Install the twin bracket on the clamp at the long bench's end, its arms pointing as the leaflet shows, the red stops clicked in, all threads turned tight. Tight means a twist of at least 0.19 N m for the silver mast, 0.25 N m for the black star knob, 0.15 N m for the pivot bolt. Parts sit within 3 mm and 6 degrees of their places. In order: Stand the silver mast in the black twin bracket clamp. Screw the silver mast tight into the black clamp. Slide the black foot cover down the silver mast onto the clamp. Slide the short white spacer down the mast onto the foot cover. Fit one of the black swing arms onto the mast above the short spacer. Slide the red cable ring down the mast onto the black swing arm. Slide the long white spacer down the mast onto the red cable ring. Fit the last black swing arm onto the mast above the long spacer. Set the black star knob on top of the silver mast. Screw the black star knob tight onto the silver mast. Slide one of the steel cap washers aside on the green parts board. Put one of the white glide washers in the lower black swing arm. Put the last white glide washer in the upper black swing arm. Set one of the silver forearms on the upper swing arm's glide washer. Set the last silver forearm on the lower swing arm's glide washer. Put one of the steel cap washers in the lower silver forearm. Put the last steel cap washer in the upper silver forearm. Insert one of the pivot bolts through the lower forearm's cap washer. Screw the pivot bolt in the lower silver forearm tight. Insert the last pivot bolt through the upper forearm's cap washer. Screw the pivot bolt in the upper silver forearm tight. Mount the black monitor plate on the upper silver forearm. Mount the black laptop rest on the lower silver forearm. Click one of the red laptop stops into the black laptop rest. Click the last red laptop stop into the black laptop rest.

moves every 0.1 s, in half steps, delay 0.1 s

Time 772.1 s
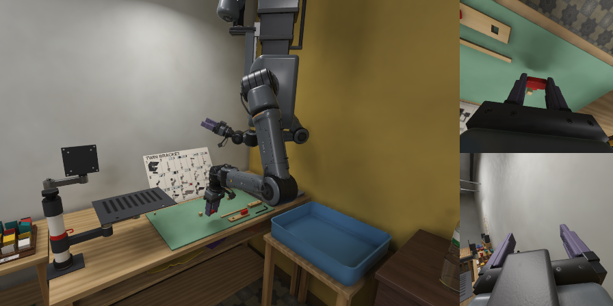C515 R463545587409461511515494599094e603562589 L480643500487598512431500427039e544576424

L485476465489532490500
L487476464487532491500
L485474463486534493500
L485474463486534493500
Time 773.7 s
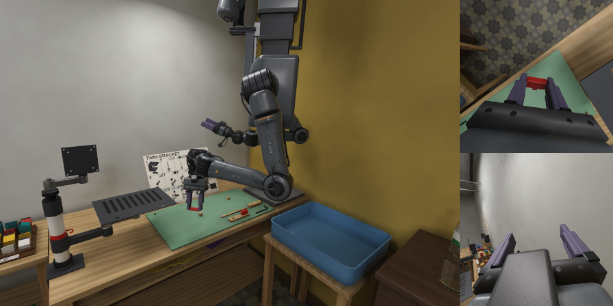C515 R463545587409461511515494599094e603562589 L465622468495597476402500520039e543580439

L473480465487534505500
L471482466487534505500
L471482466487534507500
L469482466487534507500
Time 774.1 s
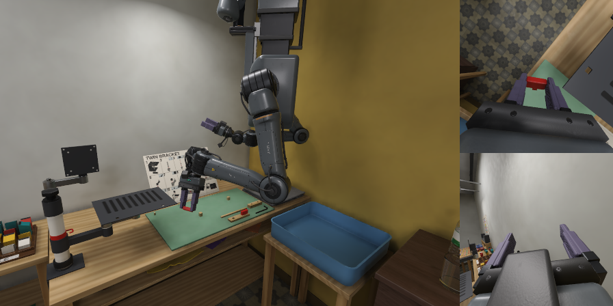C515 R463545587409461511515494599094e603562589 L458617460483593468412500547039e538579429

L467484467487534507500
L465486467490534509500
L465486467490534509500
L467486467490532511500
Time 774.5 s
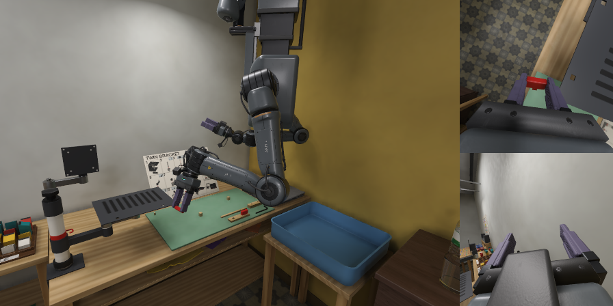C515 R463545587409461511515494599094e603562589 L451614454470589466425500566039e535577421

L466486469491532513500
L462488472493534512500
L463490474492534510500
L472492480496526507500
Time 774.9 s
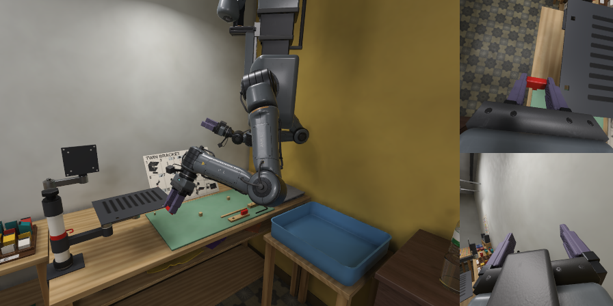C515 R463545587409461511515494599094e603562589 L443611447454583469444500583039e526568402

L483494488498516507500e429434439
L486498495499514504500e422428449
L484496496499514504500e416408451
L485496489499512504500e419392454
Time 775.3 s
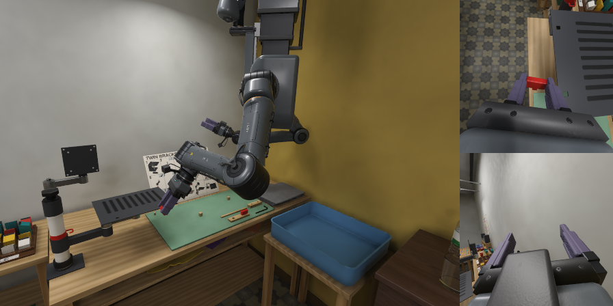C515 R463545587409461511515494599094e603562589 L438610444444579475459500591039e503546384

L489500490499512502500e431394461
L491500490499512502500e452404471
L491500488499510502500e470424479
L491500488499510504500
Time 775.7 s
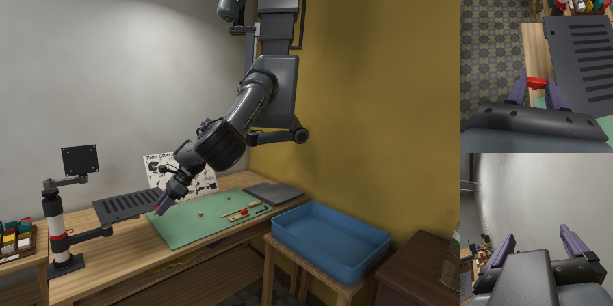C515 R463545587409461511515494599094e603562589 L435609442441578479466500594039e493529378

L489498490499512504500
L489496490499512504500
L483496490499516506500
L471494484499524511500
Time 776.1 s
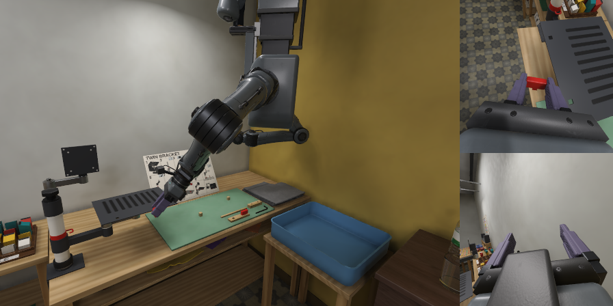C515 R463545587409461511515494599094e603562589 L433609439437576483474500597039e492520376

L464492478498532515500
L461492477498534517500
L461492477499534515500
L462492480499534515500
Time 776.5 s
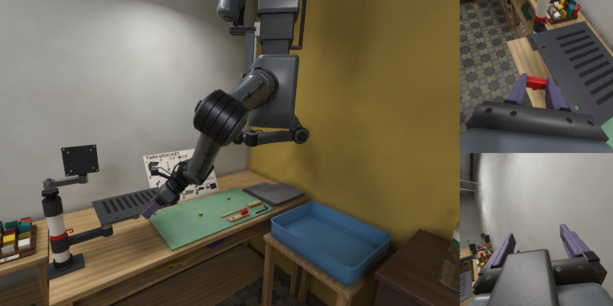C515 R463545587409461511515494599094e603562589 L425608435427568499499500600039e496513372

L462494480501534514500
L464496480503534514500
L464494480504534516500
L463492484504534516500
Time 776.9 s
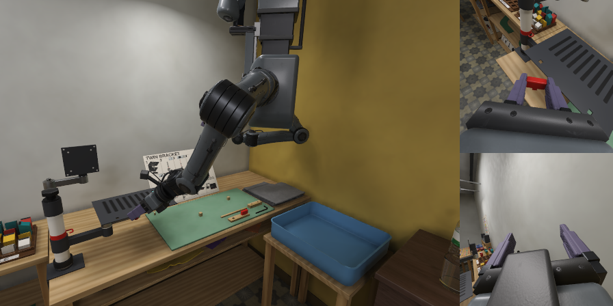C515 R463545587409461511515494599094e603562589 L418606431422561517521500598039e498510371

L464492486505536513500
L462494487505536513500
L462494489507534513500
L462494497509534512500
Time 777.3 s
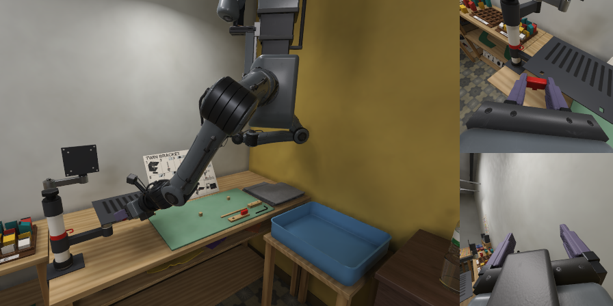C515 R463545587409461511515494599094e603562589 L409605427424551539546501589039e499509371

L465496509509534512500
L472498528509534510500
L481498542509532510500
L489500548511532510500e464530521
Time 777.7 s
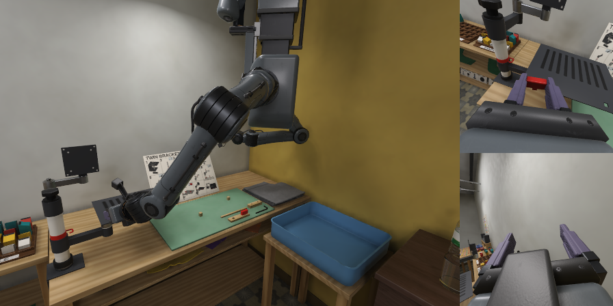C515 R463545587409461511515494599094e603562589 L402604429433541561568500574039e494515373

L495500538508526508500
L497498519503514505500
hold
hold
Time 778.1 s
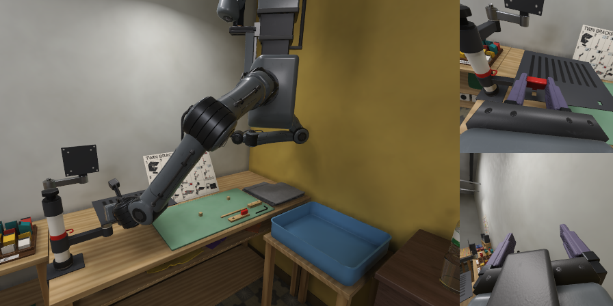C515 R463545587409461511515494599094e603562589 L400604437443534575580501560039e489519377

hold
hold
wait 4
L500512502502500500500
L502522501504500499500
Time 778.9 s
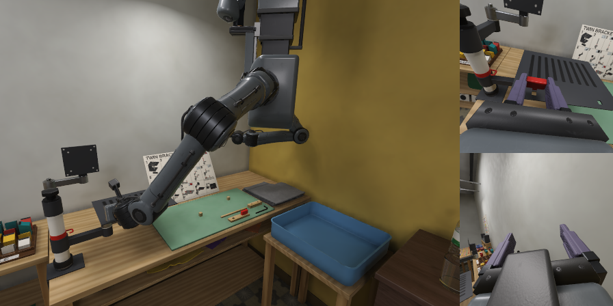C515 R463545587409461511515494599094e603562589 L400604437443534575580501560039e489519377

L502520501
L500512498
L500508498
L500508500
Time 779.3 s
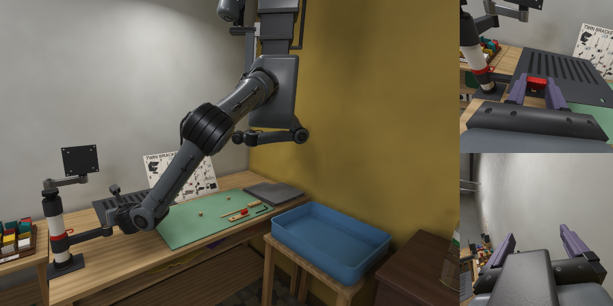C515 R463545587409461511515494599094e603562589 L401608437443533575580500560039e487523378

L500508500
L500508500
L500510498504500499500
L500512498506500499500
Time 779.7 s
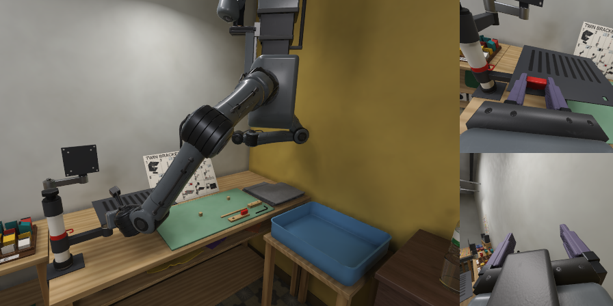C515 R463545587409461511515494599094e603562589 L401610437443533575580500560039e487524379

L500512498506500499500
L501510498506500501500
L502508500
hold
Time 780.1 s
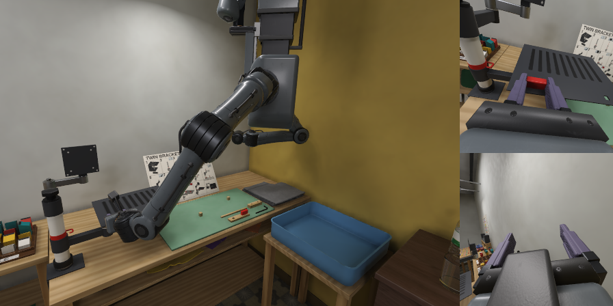C515 R463545587409461511515494599094e603562589 L400612436444529577580497560039e486528381

hold
L500508500
hold
L502510500
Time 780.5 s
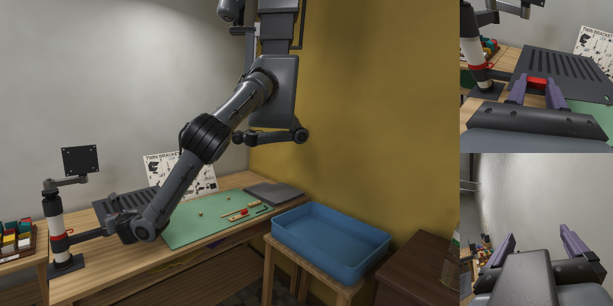C515 R463545587409461511515494599094e603562589 L400612436443528577580497560039e486529381

L502512500
L502514501
L502514501497498497500
L502514501
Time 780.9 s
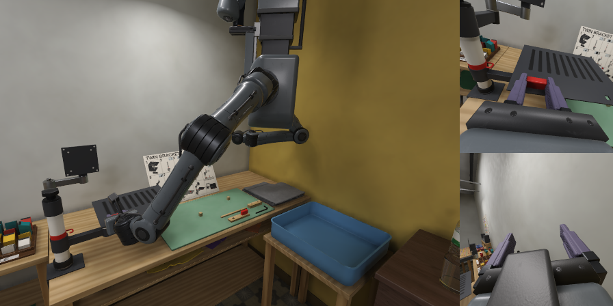C515 R463545587409461511515494599094e603562589 L400612436443528577580497560039e486529382

hold
hold
L500504502496500499500
L501496504492500500500
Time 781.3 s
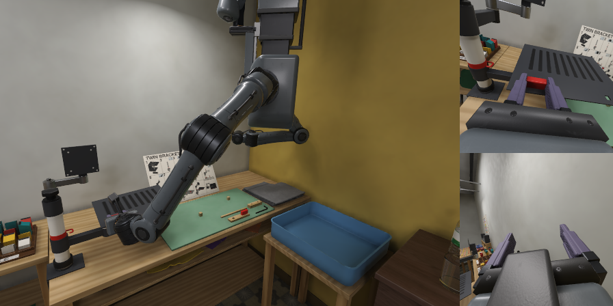C515 R463545587409461511515494599094e603562589 L400612436443529577580496560039e486529381

L501488504492500500500
L501486504492500500500
L500488502
hold
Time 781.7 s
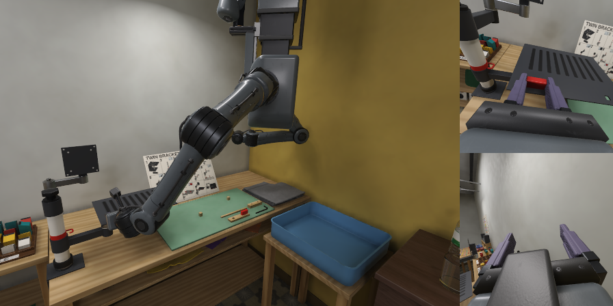C515 R463545587409461511515494599094e603562589 L401610437443534575580500561039e487525379

hold
L498496500504500501514
hold
hold
hold
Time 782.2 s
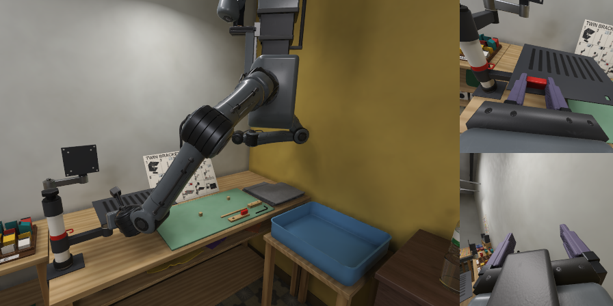C515 R463545587409461511515494599094e603562589 L401610437443534575580501561039e487524379

hold
L502500500502500500500
hold
hold
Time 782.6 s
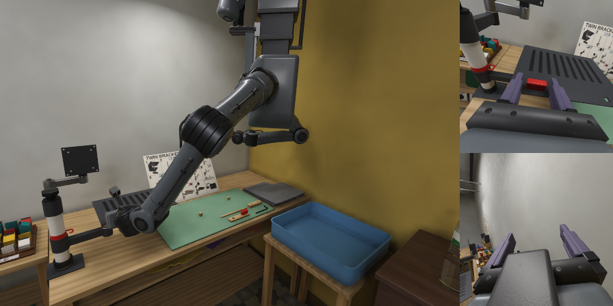C515 R463545587409461511515494599094e603562589 L400610437443533575580500560053e487524379

hold
L508476490
L517456477
L528460464497500497500
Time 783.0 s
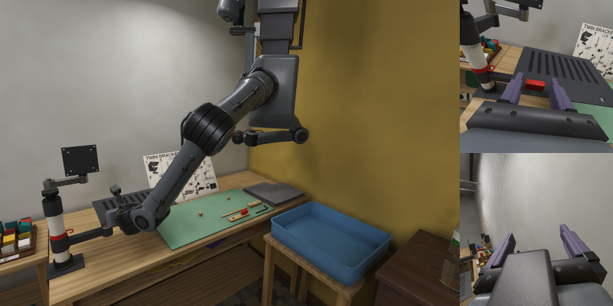C515 R463545587409461511515494599094e603562589 L402605435443533575580500561053e490520376

L539480466492500494500
L558508484487500491500
L573530505485500487500
L587542526484502485500
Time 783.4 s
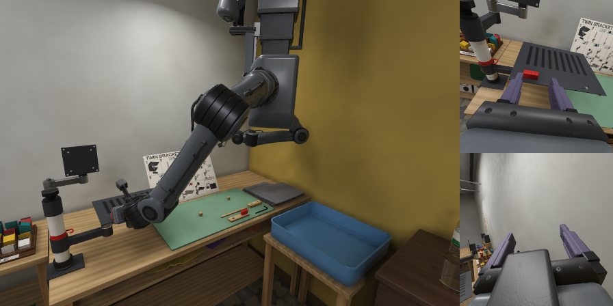C515 R463545587409461511515494599094e603562589 L414605431445543572579500561053e497511372

L592544541482502486500
L592544547482500486500
L591542550482500484500
L590540554480500484500
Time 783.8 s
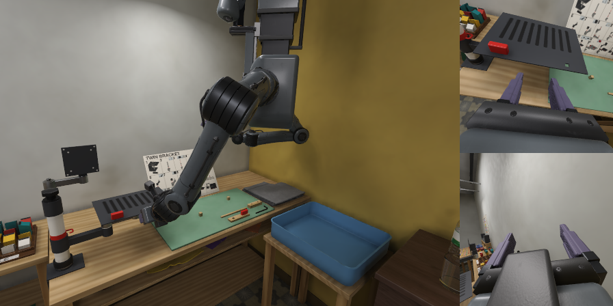C515 R463545587409461511515494599094e603562589 L432614439450556566579500561053e499509371

L586536557480500486500
L585534561482500484500
L584534564482500484500
L582532566482502486500
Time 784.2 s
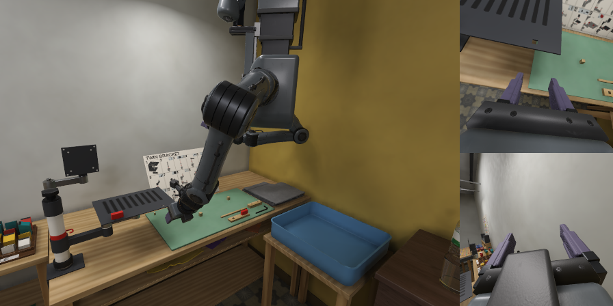C515 R463545587409461511515494599094e603562589 L451622452457571556579500561053e500511371

L581530569482500484500
L579528571480500484500e471554524
L579526571480500484500e463560532
L577524572482500486500
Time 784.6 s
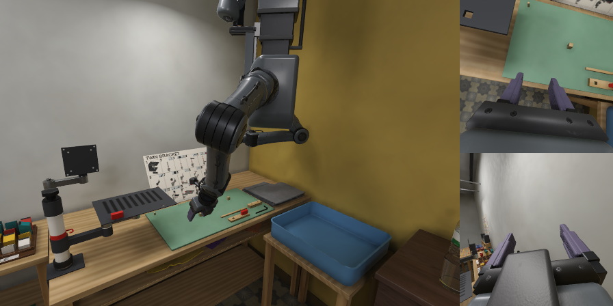C515 R463545587409461511515494599094e603562589 L470628467466583545580500561053e495521374

L576524574482500486500
L576524576482500486500
L576522574485500487500
L574522575490500492500
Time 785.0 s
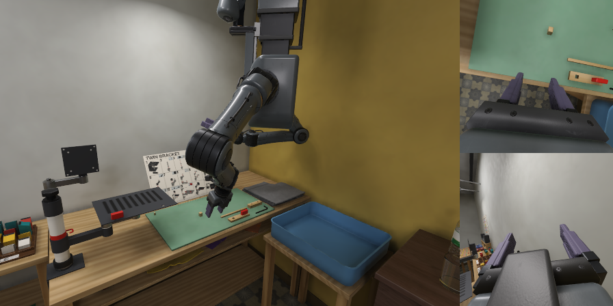C515 R463545587409461511515494599094e603562589 L489634485476592532579499561053e487542389

L574522576e490586577
L575520578e493582588
L571518579e495578598
L573520579e496574610
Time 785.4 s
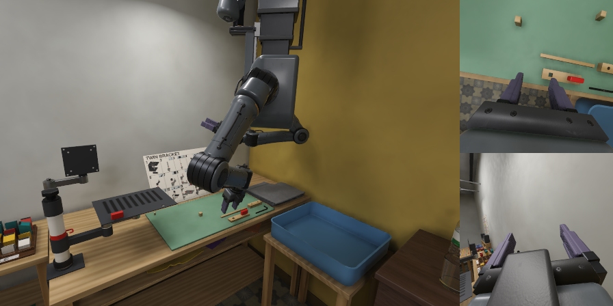C515 R463545587409461511515494599094e603562589 L503638500478593530580499561053e485556402

L572520577
L565518571
L554514561
L533508535
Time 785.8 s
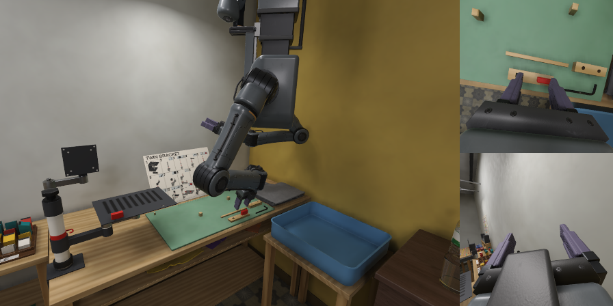C515 R463545587409461511515494599094e603562589 L518642516477593530580499560053e486570426

hold
hold
L498500499
hold
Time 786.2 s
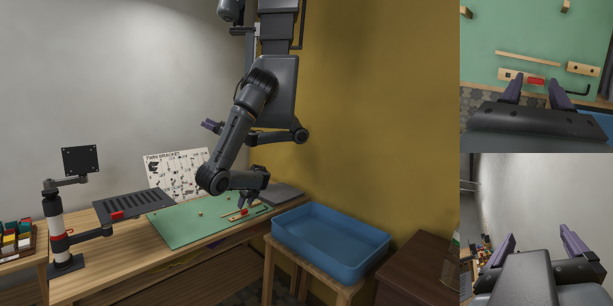C515 R463545587409461511515494599094e603562589 L521643519477593530580500561053e487573433

hold
hold
L500526502498502500500
L501550504498504500500
L502548500
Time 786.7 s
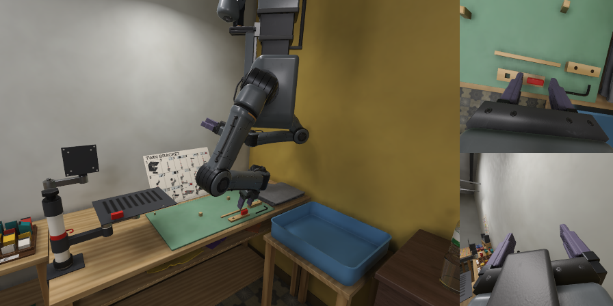C515 R463545587409461511515494599094e603562589 L521645519477593530580500560053e489573432

L500534498
L500518500
hold
hold
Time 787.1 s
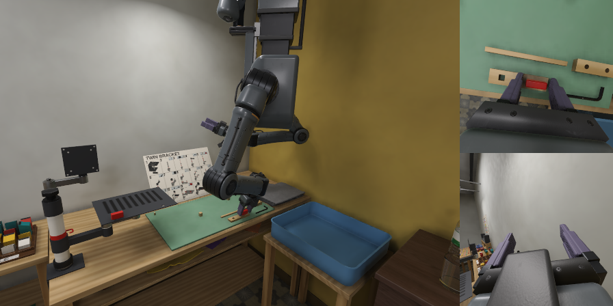C515 R463545587409461511515494599094e603562589 L521653519478593530581500559053e493575430

hold
L500500498500500500460
L500500500500500500460
L500500500500500500460
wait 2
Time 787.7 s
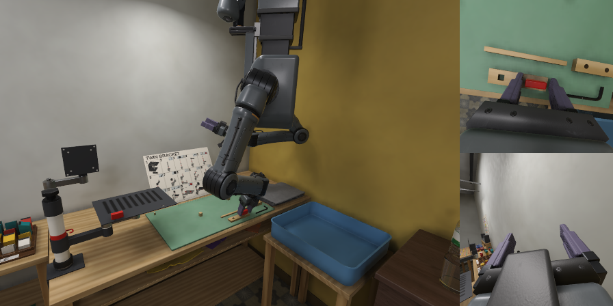C515 R463545587409461511515494599094e603562589 L521653519478593530581500559042e493575430

L500500500500500500460
L500500500500500500490
L500500500500500500490
L500500500500500500490
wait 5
L492478494
L484456485
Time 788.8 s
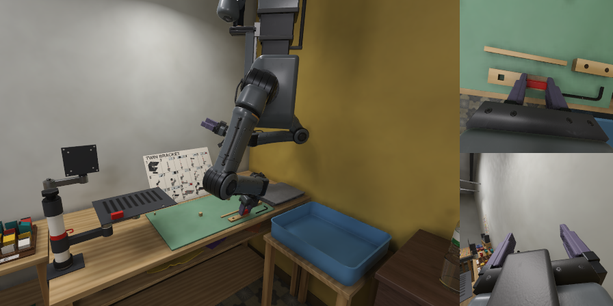C515 R463545587409461511515494599094e603562589 L521653519478593530581500559039e493575430

L460450462
L440454441e478456417
L431456428
L430456426
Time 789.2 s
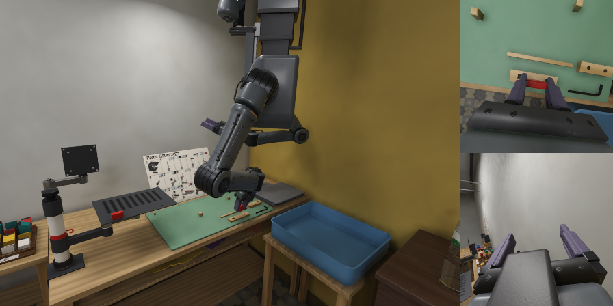C515 R463545587409461511515494599094e603562589 L511642510478593530581500559039e487565414

L429456431500498500500
L429456431
L431458430
L429458429
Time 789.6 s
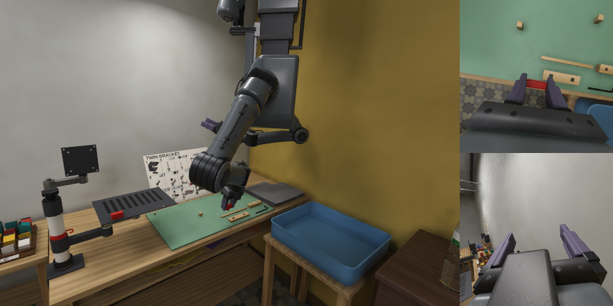C515 R463545587409461511514494599094e603562589 L498633496478593530580500560039e487553398

L429458429
L431458428
L431460428
L429460431
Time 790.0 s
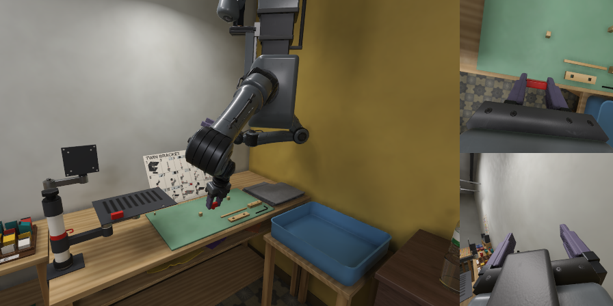C515 R463545587409461511515494599094e603562589 L480622479477593530580500560039e488529380

L428462431
L426464432
L420466433
L416470442
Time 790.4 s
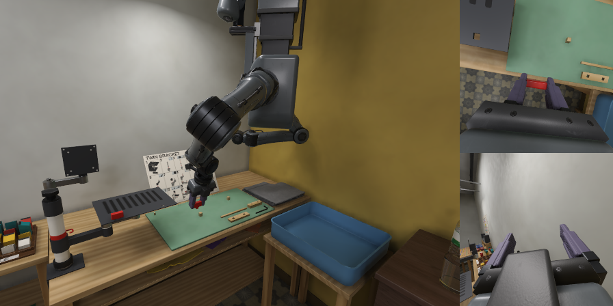C515 R463545587409461511515494599094e603562589 L465615465478593530580500560039e491517375

L408474463500498500500
L406476488
L414480511
L431486521
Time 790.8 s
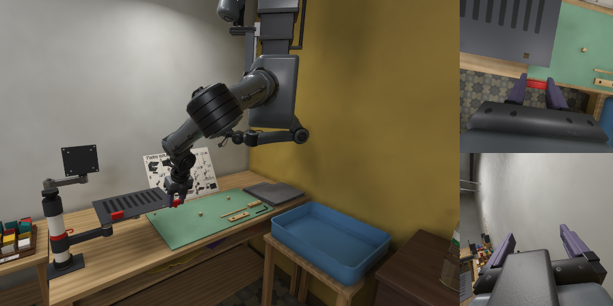C515 R463545587409461511515494599094e603562589 L443608457478593530580500561039e488514376

L463494515
hold
hold
hold
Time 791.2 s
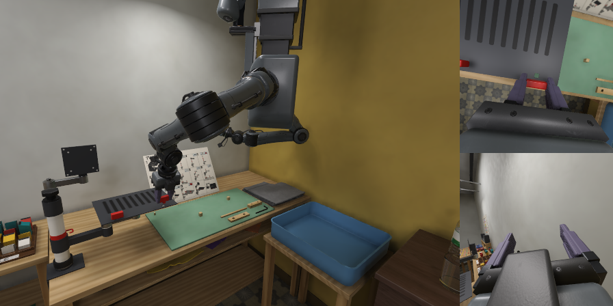C515 R463545587409461511515494599094e603562589 L436607460478593530580500561039e485516378

hold
hold
hold
L491508513
L483514523
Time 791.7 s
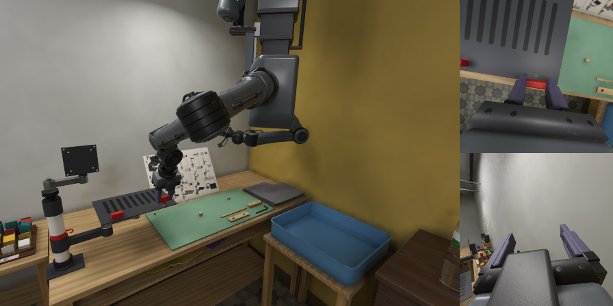C515 R463545587409461511515494599094e603562589 L436608461477593530580500561039e484516378

L488514517
L495510503499500502500
L500508498
L502508500
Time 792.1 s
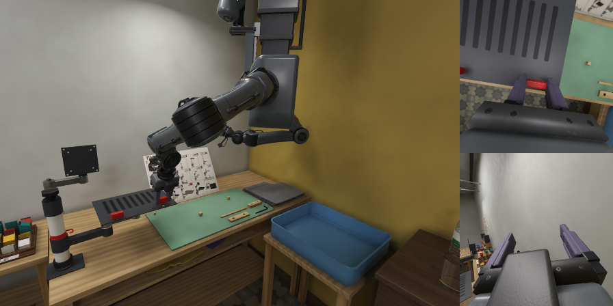C515 R463545587409461511515494599094e603562589 L434610463477593529580501560039e482519380

L500508502
L500508500
L500510500500500502500
L502512500501500506500
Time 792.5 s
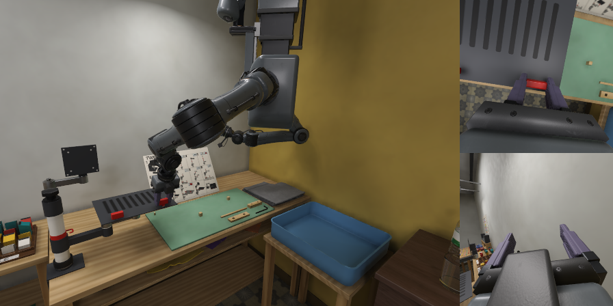C515 R463545587409461511515494599094e603562589 L434612463477593529580501560039e482519380

L502512500502500508500
L501512498501500506500
hold
hold
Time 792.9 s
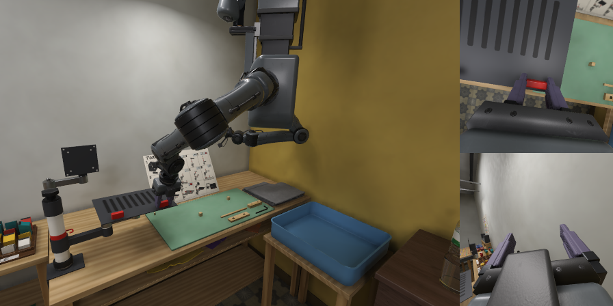C515 R463545587409461511515494599094e603562589 L434614463473591530580504560039e484520379

L500502500
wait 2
L500504500
L500508500
L500510500
L500512500
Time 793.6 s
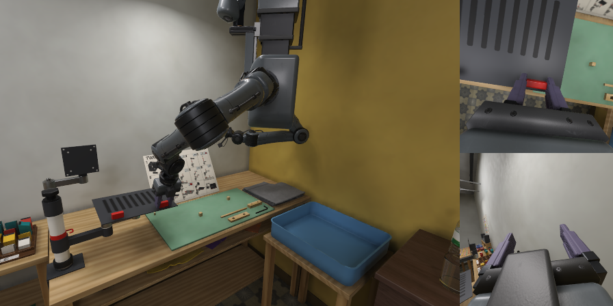C515 R463545587409461511515494599094e603562589 L434614463472591530580504560039e484520379

L500514500
L500514498
L500514498
hold
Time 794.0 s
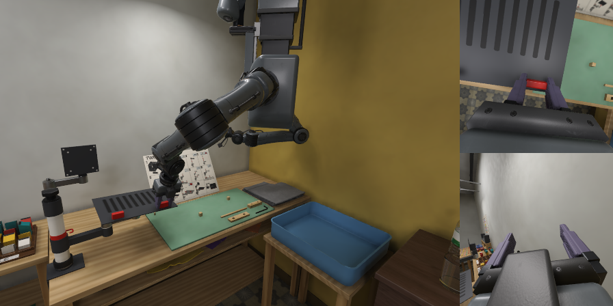C515 R463545587409461511515494599094e603562589 L434615463472591531580504560039e484520379

hold
L500516498
L500518498
L501520496
L501522496
